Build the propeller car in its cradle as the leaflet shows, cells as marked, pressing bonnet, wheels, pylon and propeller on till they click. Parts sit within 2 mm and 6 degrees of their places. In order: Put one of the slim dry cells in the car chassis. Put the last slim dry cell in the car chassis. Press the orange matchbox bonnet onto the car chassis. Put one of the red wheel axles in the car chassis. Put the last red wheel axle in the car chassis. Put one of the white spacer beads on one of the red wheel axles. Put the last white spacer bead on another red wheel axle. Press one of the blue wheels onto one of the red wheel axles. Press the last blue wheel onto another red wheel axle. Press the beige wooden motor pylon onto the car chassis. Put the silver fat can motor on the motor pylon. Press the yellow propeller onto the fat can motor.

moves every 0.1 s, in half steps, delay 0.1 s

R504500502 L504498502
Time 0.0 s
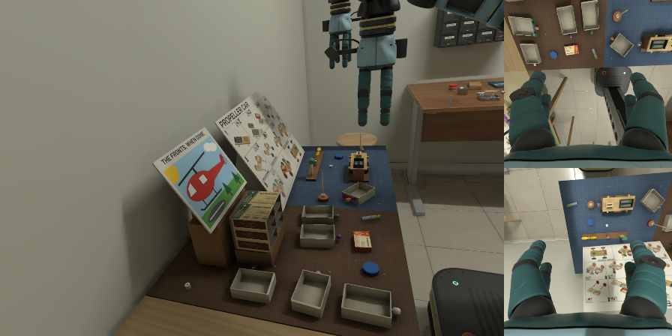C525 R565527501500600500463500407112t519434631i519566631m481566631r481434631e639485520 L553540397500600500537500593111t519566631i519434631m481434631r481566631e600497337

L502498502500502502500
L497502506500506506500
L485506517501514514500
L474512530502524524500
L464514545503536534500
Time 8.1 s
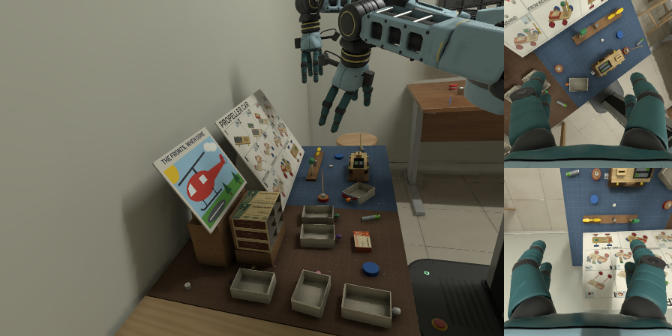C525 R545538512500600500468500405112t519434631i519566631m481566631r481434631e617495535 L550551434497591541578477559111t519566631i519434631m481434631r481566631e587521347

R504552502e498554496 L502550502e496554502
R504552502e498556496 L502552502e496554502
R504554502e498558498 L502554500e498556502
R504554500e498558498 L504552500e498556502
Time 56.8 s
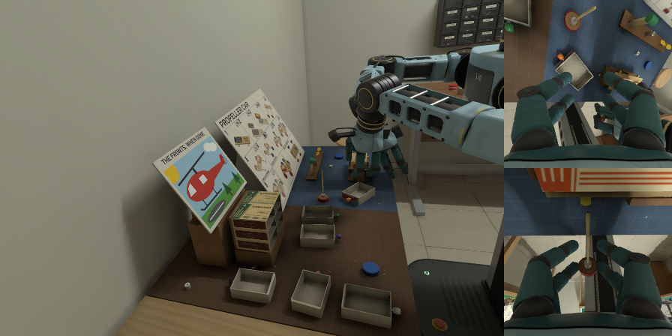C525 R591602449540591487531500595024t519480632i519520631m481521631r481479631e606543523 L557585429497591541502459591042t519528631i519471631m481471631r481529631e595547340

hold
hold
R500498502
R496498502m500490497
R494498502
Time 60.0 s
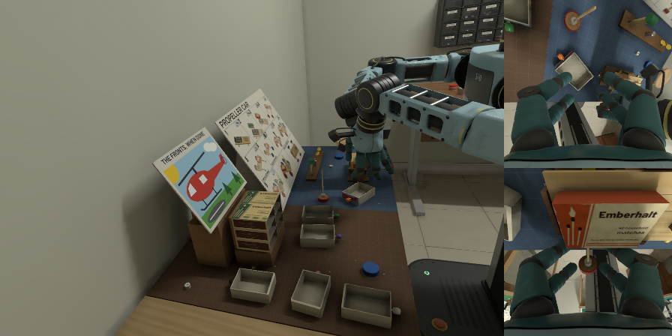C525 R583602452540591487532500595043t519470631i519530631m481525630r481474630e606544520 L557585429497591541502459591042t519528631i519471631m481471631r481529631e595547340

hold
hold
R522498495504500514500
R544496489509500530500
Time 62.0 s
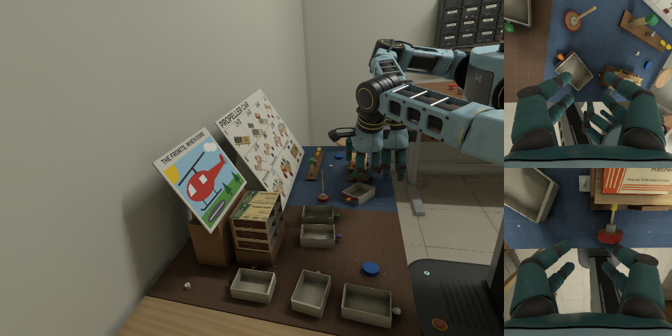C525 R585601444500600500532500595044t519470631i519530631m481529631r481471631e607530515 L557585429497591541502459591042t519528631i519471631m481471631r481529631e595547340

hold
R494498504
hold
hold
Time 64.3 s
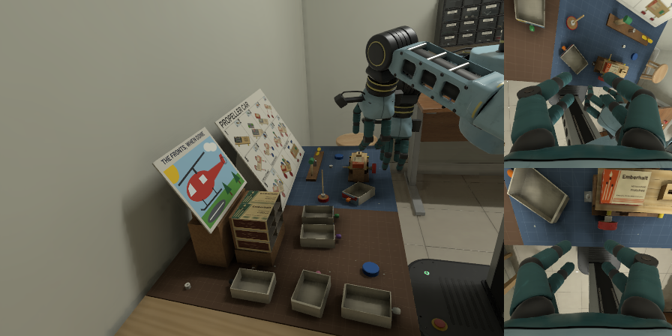C525 R583592443489599503529500596043t519470631i519530631m481529631r481471631e605545516 L560563422496591540504460591042t519528631i519471631m481471631r481529631e597543339

R388490454523476601500e500460442 L545484406e589510455
R380502452522474607500 L534488435
R374516456518472605500 L519494467
R385528464511476590500
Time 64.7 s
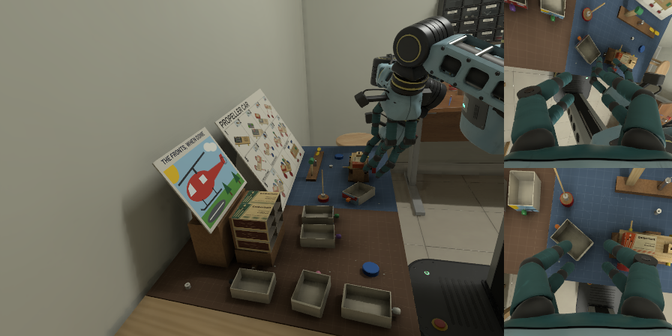C525 R566591436443582511518500598042t519471631i519529631m481529631r481471631e605541507 L566561408496591541506459591042t519528631i519471631m481471631r481529631e611544332

R415536477506482562500
R452534490503488536500
R480524497
hold
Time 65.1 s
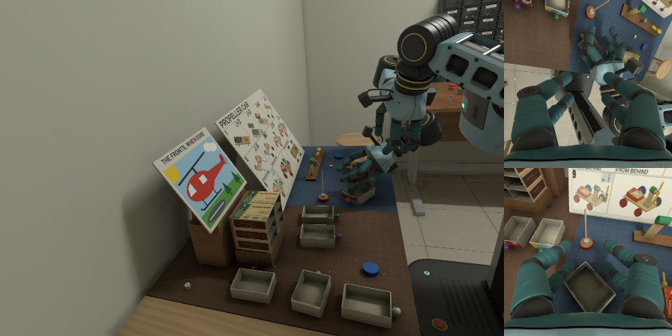C525 R549596431415553507508500600042t519471631i519529631m481529631r481471631e605542500 L567561407496591541506460591042t519528631i519471631m481471631r481529631e612545331

hold
hold
hold
hold
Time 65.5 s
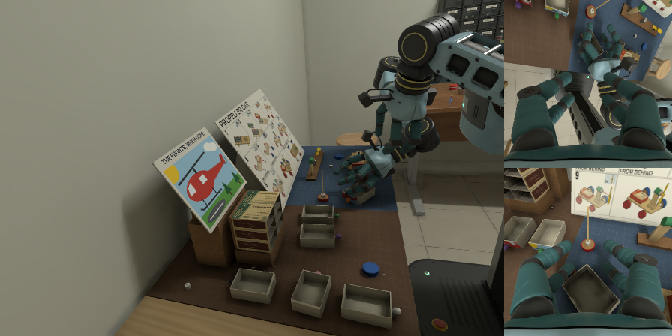C525 R548597431414550505506500600042t519471631i519529631m481529631r481471631e605543499 L567561407496591541506460591042t519528631i519471631m481471631r481529631e612545331

hold
hold
L504498504
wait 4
R478502503
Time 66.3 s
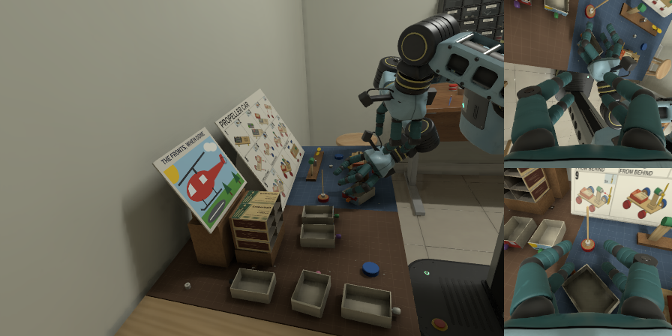C525 R548597431414550506506500600042t519471631i519529631m481529631r481471631e605543499 L567561407496591541506460591042t519528631i519471631m481471631r481529631e612545331

R456508505
R440512506
R440516506
R448518506
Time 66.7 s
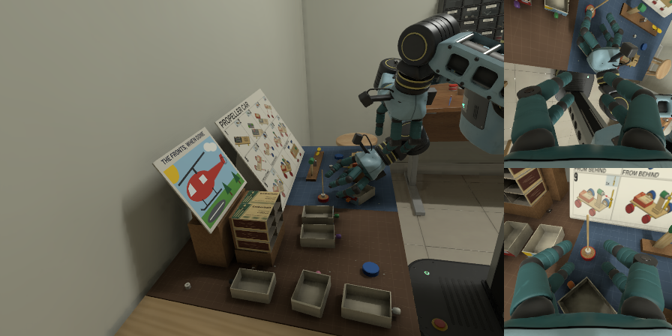C525 R540599432414550506507500600042t519471631i519529631m481529631r481471631e605544498 L567561407496591541506460591042t519528631i519471631m481471631r481529631e612545331

R458520505
R472520503
R482520503
R492516502
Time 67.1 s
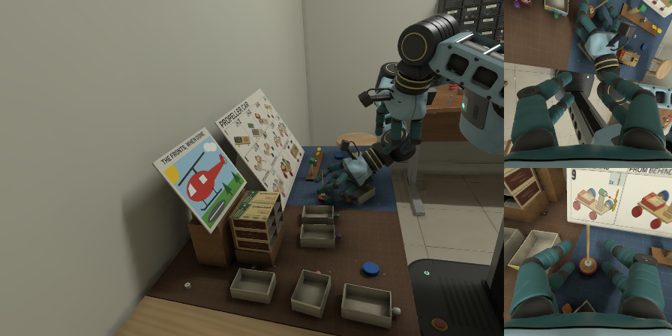C525 R533602432414550506507500600042t519471631i519529631m481529631r481471631e606547496 L567561407496591541506460591042t519528631i519471631m481471631r481529631e612545331

R498512502
hold
hold
hold
Rt500505500i500495500m500495500r500505500
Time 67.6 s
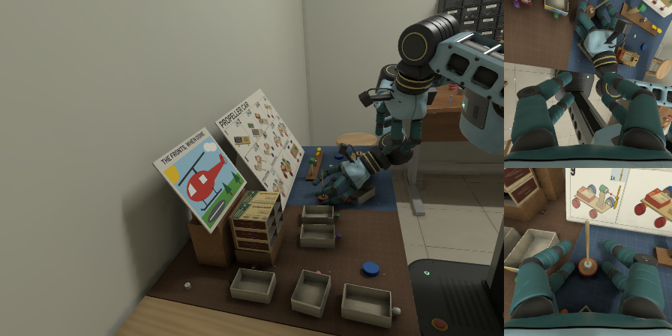C525 R532604432413550505506500600042t519471631i519529631m481529631r481471631e606549496 L567561407496591541506460591042t519528631i519471631m481471631r481529631e612545331

hold
Rt500505500i500494500m500495500
Rt500504500i500494500m500495500r500505500
Rt500504500m500494500r500505500
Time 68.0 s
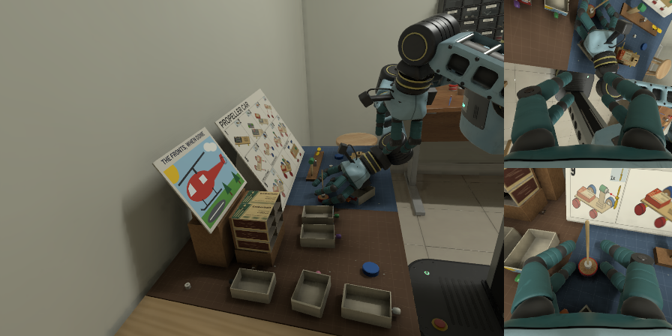C525 R533604432413550505506500600031t519476631i519524631m481526631r481473631e606549496 L567561407496591541506460591042t519528631i519471631m481471631r481529631e612545331

Rr500505500
Rt500499500m500498499r500503499
Rt500503499i500494498m500494498r500507498
Rt500507499i500489497m500489497r500512497
Rt500509498i500487496m500486496r500514496
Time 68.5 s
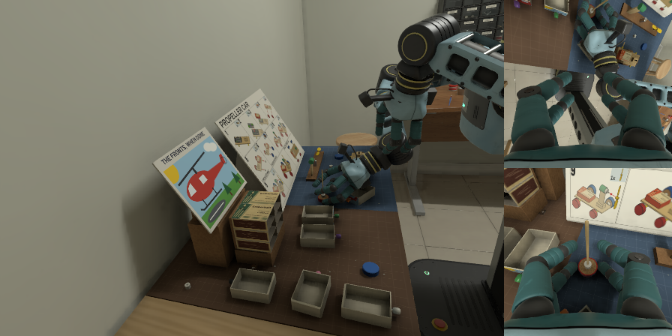C525 R532604432413550505506500600024t519479631i519519631m481522631r481476631e606549496 L567561407496591541506460591042t519528631i519471631m481471631r481529631e612545331

Rt500506498
Rt500495501i500509502m500500501r500503500
Rt500493502r500503501
hold
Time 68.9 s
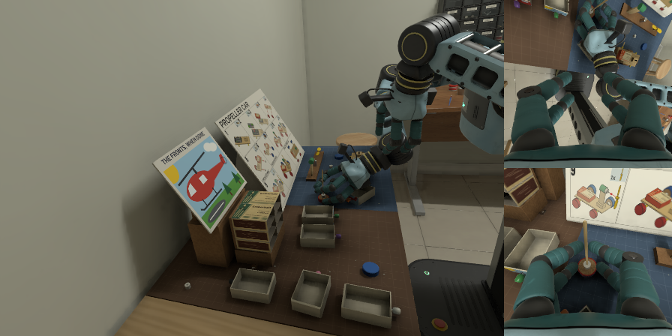C525 R532604432413550505506500600008t519486629i519510628m481520631r481478631e606549496 L567561407496591541506460591042t519528631i519471631m481471631r481529631e612545331

Rr500504500
Rr500504500
R506484504500502496500r500505499
R514450508498502490500
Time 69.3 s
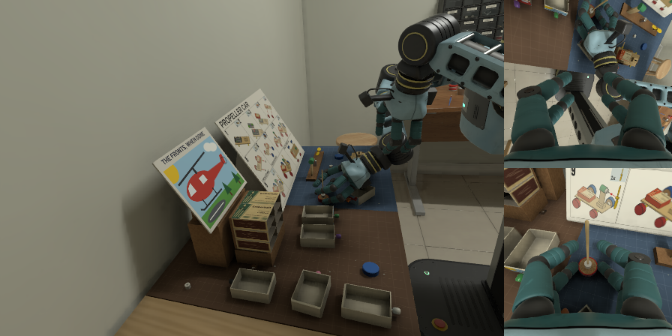C525 R533604432413550505506500600023t519480631i519520631m481522632r481478632e606549496 L567561407496591541506460591042t519528631i519471631m481471631r481529631e612545331

R537420521495504476500m500497499r500505499
R573404540493506456500m500496499
R606412556488510436500
R630432568483510421500
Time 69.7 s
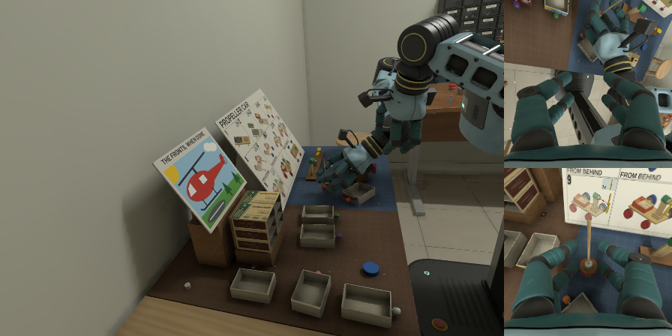C525 R538595435420560506508501600024t519480631i519520631m481522632r481479632e605542502 L567561407496591541506460591042t519528631i519471631m481471631r481529631e612545331

R641456573479512411500m500495498r500505498
R647474577477510403500m500494498
R647488579475510399500
R649496579470508397500
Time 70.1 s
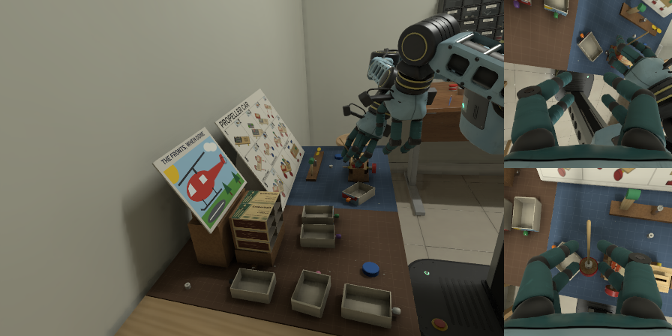C525 R560587447456590501516507598024t519480631i519520631m481522631r481479631e606538519 L567561407496591541506460591042t519528631i519471631m481471631r481529631e612545331

R647510579469506399500m500494498
R645524579469506405500m500493498
R631550572471504415500r500506498
R606578558476502429500
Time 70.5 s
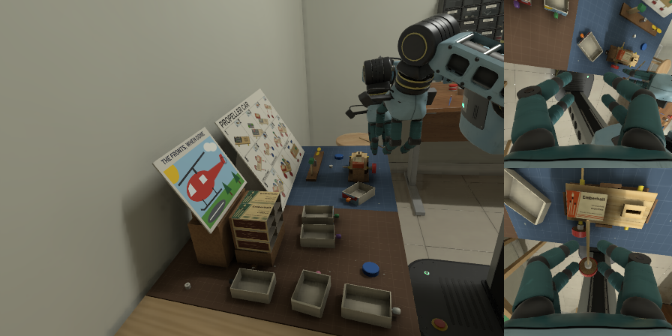C525 R585588459510598485526512596024t519480631i519520631m481521631r481479631e611548536 L567561407496591541506460591042t519528631i519471631m481471631r481529631e612545331

R569584542480502447500
R531568527489500466500m500493498
R506542514493500482500m500492498r500507498
R498522506
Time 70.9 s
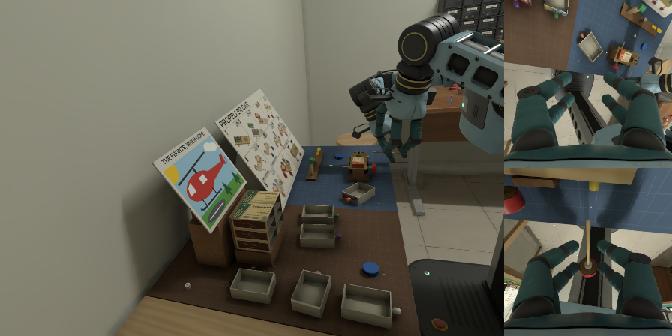C525 R599600467541587473531514594024t519480631i519520631m481521631r481479631e618561546 L567561407496591541506460591042t519528631i519471631m481471631r481529631e612545331

hold
hold
R502500502m500491498
Rr500508498
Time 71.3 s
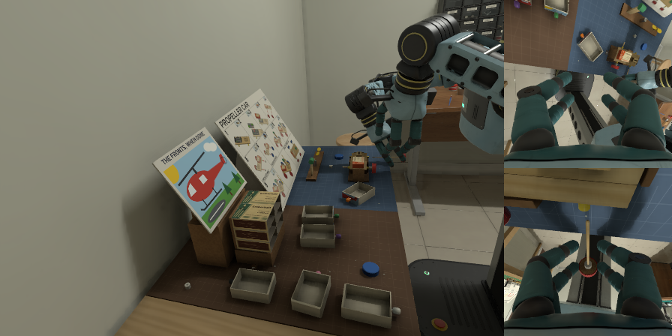C525 R599603468544586473531514594024t519480631i519520631m481521631r481479631e618563546 L567561407496591541506460591042t519528631i519471631m481471631r481529631e612545331

hold
R496498500500504500500
R492498498500506502500m500491498
R492498498
Rr500509498
R500500500500502500500
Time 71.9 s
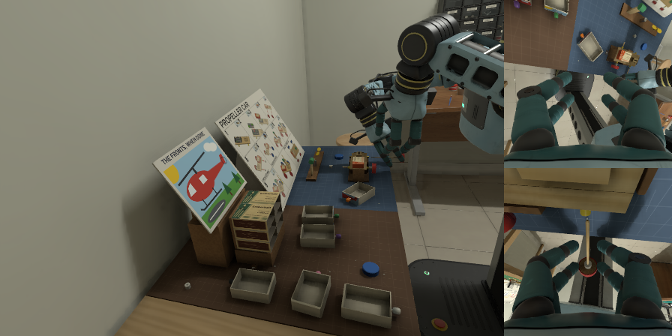C525 R597603468543586472533514593024t519480631i519520631m481521631r481479631e618563545 L567561407496591541506460591042t519528631i519471631m481471631r481529631e612545331

hold
Rm500490497r500510497
hold
R500500502
R498498504
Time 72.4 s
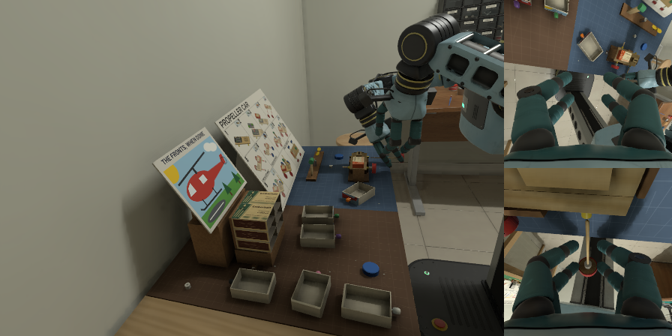C525 R597603467543586471534514593024t519480631i519520631m481521632r481479631e618563545 L567561407496591541506460591042t519528631i519471631m481471631r481529631e612545331

R496498504r500510497
R494498504
R494500504r500511497
hold
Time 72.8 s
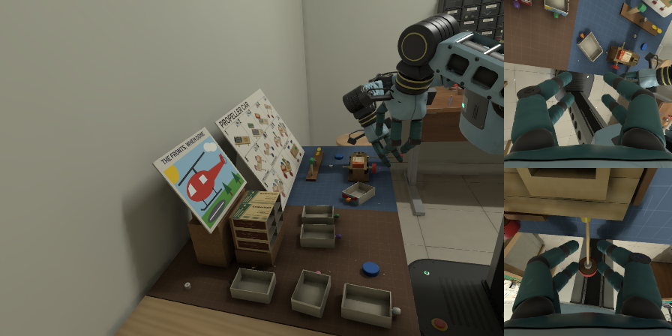C525 R596603468543586471534514593024t519480631i519520631m481521632r481479631e618563545 L567561407496591541506460591042t519528631i519471631m481471631r481529631e612545331

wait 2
Rm500489496r500511496
hold
R500498502r500512496
R492498504
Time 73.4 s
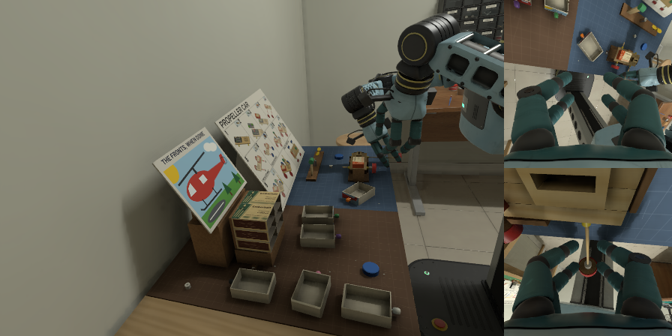C525 R595603468543586471534514593024t519480631i519520631m481521631r481479631e618563545 L567561407496591541506460591042t519528631i519471631m481471631r481529631e612545331

R484498507
R480498509
R478500511
R476500511
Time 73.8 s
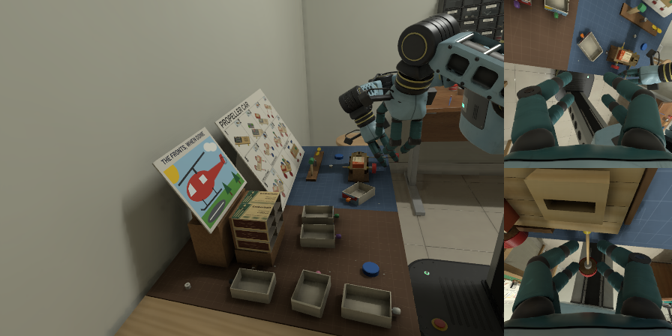C525 R593603469543586471534514593024t519480631i519520631m481521631r481479631e617562545 L567561407496591541506460591042t519528631i519471631m481471631r481529631e612545331

R476498511m500488496
R484498507r500513496
hold
hold
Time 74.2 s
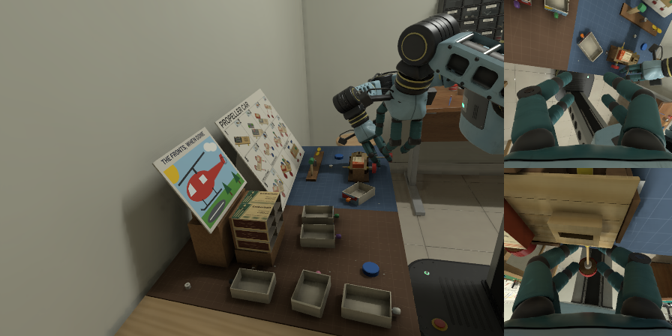C525 R589603470543586471534514593024t519480631i519520631m481521631r481479631e616562543 L567561407496591541506460591042t519528631i519471631m481471631r481529631e612545331

hold
Rt500493500i500506500m500495497r500507497
Rt500490500i500509500m500499497r500502497
Ri500508500m500501498r500500498
Rm500501499r500499499
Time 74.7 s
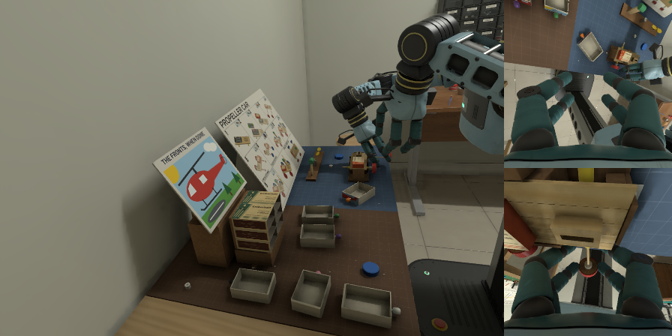C525 R589603470543586471534514593034t519474631i519525631m481522630r481479630e616562543 L567561407496591541506460591042t519528631i519471631m481471631r481529631e612545331

Rm500502500r500498500
Rm500503500r500497500
Rm500505501r500495501
Rm500505501r500494501
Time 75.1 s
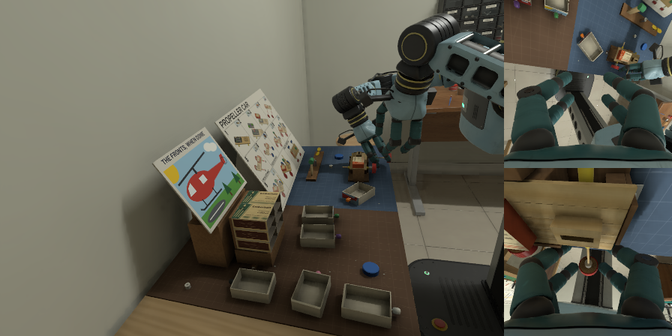C525 R589603470543586471534514593043t519470631i519529631m481524629r481477630e616562543 L567561407496591541506460591042t519528631i519471631m481471631r481529631e612545331

Rm500504501r500495501
hold
hold
R524496495511500516500
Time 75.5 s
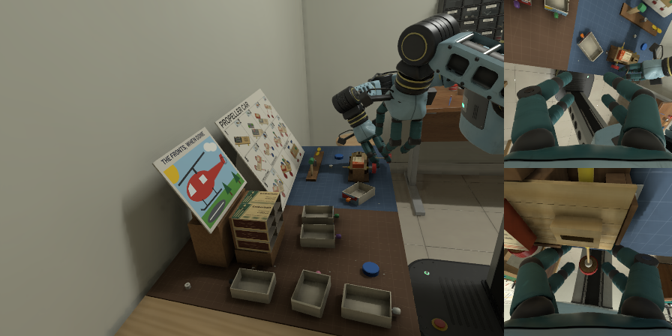C525 R589603470543586471534514593043t519470631i519529631m481529630r481471631e616562543 L567561407496591541506460591042t519528631i519471631m481471631r481529631e612545331

R546492488523502531500
R565490480529502543500
R571490476532502547500
R567492480532500545500
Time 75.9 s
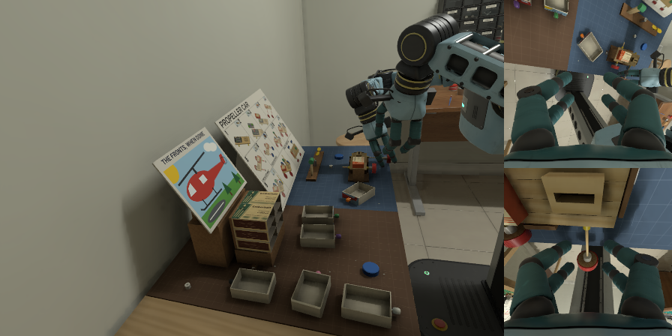C525 R594602469530593480533509594043t519470631i519529631m481529631r481471631e617558545 L567561407497591541506460591042t519528631i519471631m481471631r481529631e612545331

R560492488527500541500
R546494504521498533500
R535494519515498524500
R519496531
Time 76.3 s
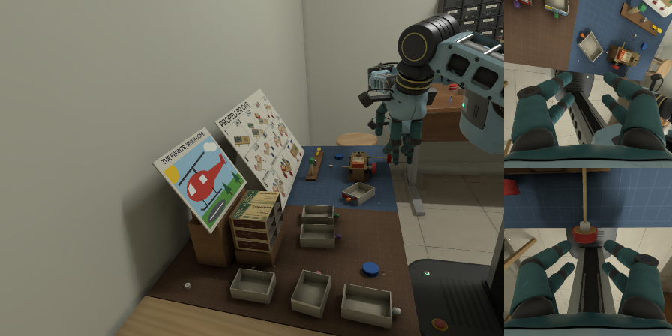C525 R603601467505600496532502595043t519470631i519529631m481529631r481471631e615552544 L567561407496591541506460591042t519528631i519471631m481471631r481529631e612545331

R505498536504500506500
R489500532
R475500527502500500500
R465500523
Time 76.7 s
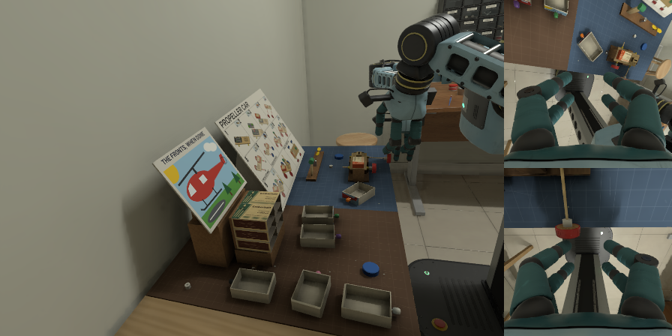C525 R605601472499600499532501595043t519470631i519529631m481529631r481471631e617550548 L567561407496591541506460591042t519528631i519471631m481471631r481529631e612545331

R461498519
R461498517
R464498515
R470500513
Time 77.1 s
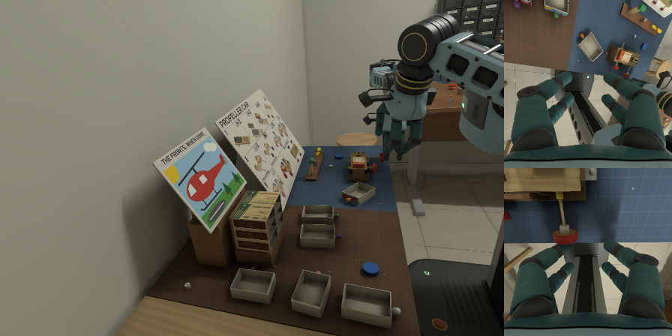C525 R598601475500600500532500595043t519470631i519529631m481529631r481471631e618550549 L567561407496591541506460591042t519528631i519471631m481471631r481529631e612545331

R476500511
hold
R494498504
hold
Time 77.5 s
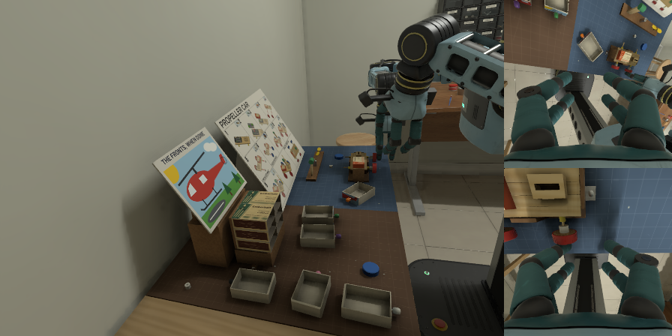C525 R594601477500600500532500595043t519470631i519529631m481529631r481471631e619550549 L567561407496591541506460591042t519528631i519471631m481471631r481529631e612545331

hold
hold
hold
hold
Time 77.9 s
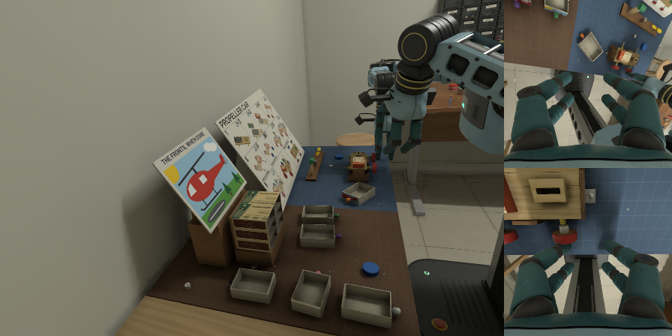C525 R593601477500600500532500595043t519470631i519529631m481529631r481471631e619550549 L567561407496591541506460591042t519528631i519471631m481471631r481529631e612545331

hold
R512496498
R520488495
R520468495500500504500
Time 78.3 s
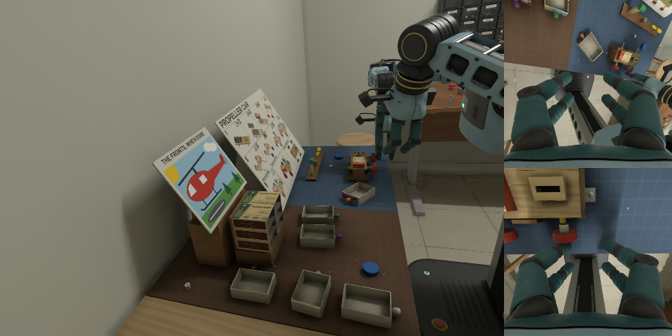C525 R594600477500600500532500595043t519470631i519529631m481529631r481471631e619550549 L567561407496591541506460591042t519528631i519471631m481471631r481529631e612545331

R510446498502500508500t500506500i500494500m500495500r500505500
R472430503505500516500t500502500i500498500m500499500r500502500
R428426510509500524500t500505499i500492499m500492499r500508499
R386444516511500534500t500505500i500495500m500496500r500504500
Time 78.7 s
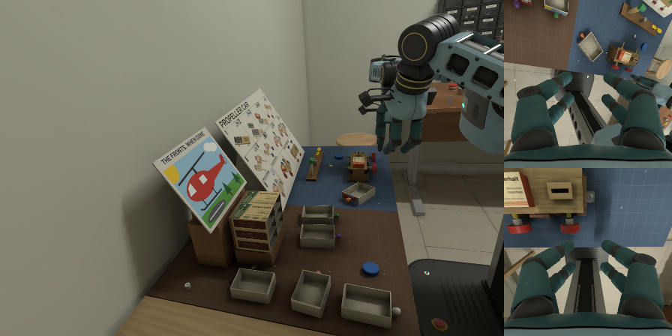C525 R593592477494600502532500595037t519473631i519526631m481527631r481473631e618546549 L567561407496591541506460591042t519528631i519471631m481471631r481529631e612545331

R361468519513500540500r500504500
R349494523515500543500t500504501i500496501m500497501r500503501
R349514523515500543500t500504501i500496501m500497501r500504501
R365544523513500542500t500503500i500497500m500496500r500504500
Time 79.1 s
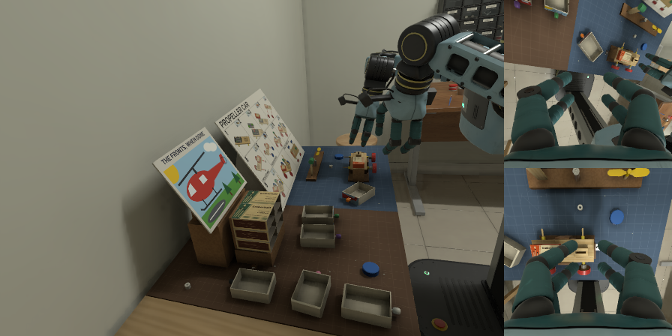C525 R569587480474596509532500595025t519479631i519520631m481522631r481479631e616541545 L567561407496591540506460591042t519528631i519471631m481471631r481529631e612545331

R389570520511500536500t500504499i500495499m500495499r500505499
R424574515509498526500t500501500i500499500m500498500r500502500
R458564509
R484540505
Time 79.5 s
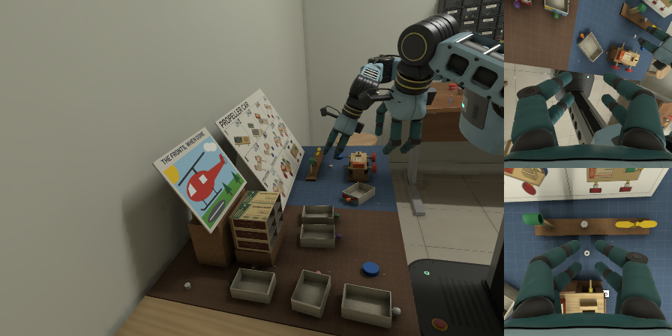C525 R551597482458589515532499595019t519482631i519517631m481518631r481483631e613545541 L567561407496591540506460591042t519528631i519471631m481471631r481529631e612545331

hold
hold
R502502502
hold
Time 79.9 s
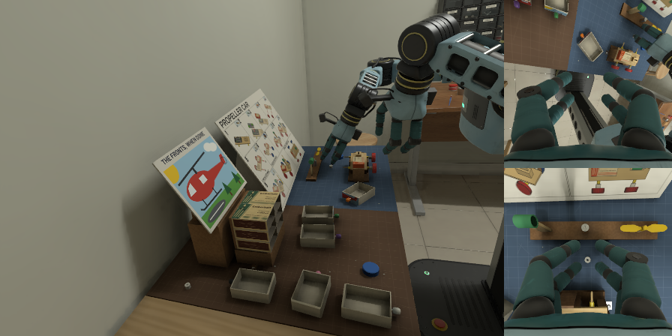C525 R550600483456588515531500595020t519482631i519518631m481519631r481482631e613547540 L567561407496591541506460591042t519528631i519471631m481471631r481529631e612545331

hold
R496506502
R492512504
R490518504
R492520504
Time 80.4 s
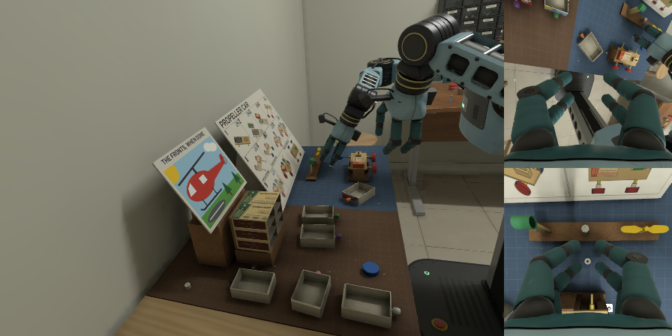C525 R549601483456588515531500595020t519482631i519518631m481519631r481482631e613547540 L567561407496591541506460591042t519528631i519471631m481471631r481529631e612545331

R496518502
R500512502
R502506502
hold
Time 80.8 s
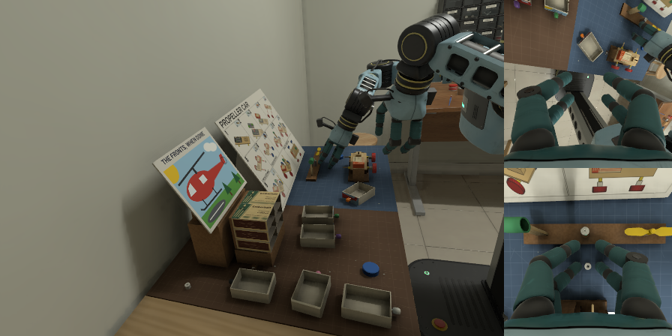C525 R547604483456588515531499595020t519482631i519518631m481519631r481482631e612549540 L567561407496591541506460591042t519528631i519471631m481471631r481529631e612545331

hold
Rt500506500i500495500m500495500r500505500
hold
Rm500495500r500505500
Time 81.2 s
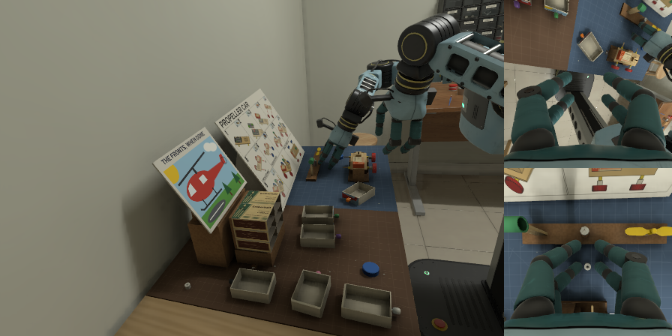C525 R547605483456588515531500595014t519485632i519516631m481516631r481484631e613549540 L567561407496591541506460591042t519528631i519471631m481471631r481529631e612545331

Rt500503499i500496499m500496499r500504499
Rt500501500i500499500m500498500r500501500
hold
hold
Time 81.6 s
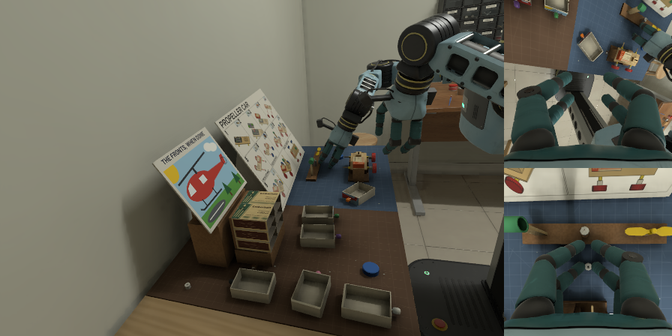C525 R547605483456588515531500595007t519488631i519512631m481513631r481488631e613549540 L567561407496591541506460591042t519528631i519471631m481471631r481529631e612545331

R514500510500520502500
R525500517500542502500
R537500527500562500500
R543500531500574500500
